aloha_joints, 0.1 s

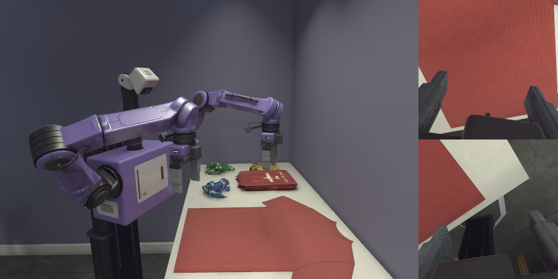R joints 151 44 63 108 -5 -118 97, 392 -163 1159, 0 0 -100, 0 -100 0, 94. L joints 154 12 19 77 11 -98 45, 547 215 1133, 0 0 -100, 0 -100 0, 94. Torso joints 704. Base. Camera 811 -826 1456, -44 87 -21, 89 45 -3
[2.685, 0.202, 0.331, 1.340, 0.198, -1.708, 0.791, 1.00, 2.631, 0.763, 1.107, 1.891, -0.093, -2.065, 1.685, 1.00, 0.704, 0.000, 0.000, 0.000]

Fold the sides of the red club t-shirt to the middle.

[2.688, 0.204, 0.330, 1.346, 0.196, -1.704, 0.791, 1.00, 2.633, 0.765, 1.107, 1.893, -0.093, -2.065, 1.686, 1.00, 0.704, 0.000, 0.000, 0.120]
